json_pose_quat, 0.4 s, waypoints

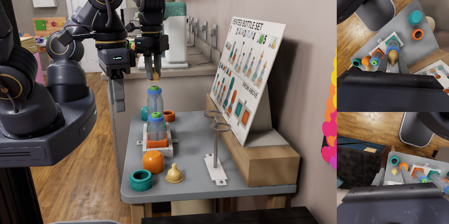R 326 -283 233, 0 0 -100, -34 94 0, 46. L 393 26 220, -1 0 -100, 64 77 0, 28. Base. Camera 440 -873 432, 0 93 -36, 100 -1 -3
{"right": {"position": [0.326, -0.283, 0.233], "rotation": [0.000, 0.173, -0.985, -0.002], "gripper": 0.046}, "left": {"position": [0.393, 0.026, 0.220], "rotation": [0.004, -0.342, -0.940, 0.001], "gripper": 0.028}, "base": [0.000, 0.000, 0.000]}

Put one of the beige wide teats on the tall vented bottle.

{"left": {"position": [0.393, 0.026, 0.202], "gripper": 0.026}}
